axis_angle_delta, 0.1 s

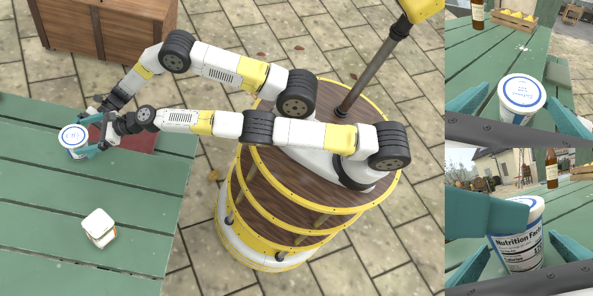R 517 -721 41, 96 0 -26, 0 -100 0, 110. L 506 -696 119, 50 -72 -49, -82 -57 -1, 110. Camera 912 -70 1244, -50 -17 -85, -54 83 16

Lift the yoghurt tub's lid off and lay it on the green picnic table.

right position: 0.0 0.0 0.0; rotation: -0.76 -0.65 0.05 0.1; gripper: 7.3
left position: 0.0 0.0 0.0
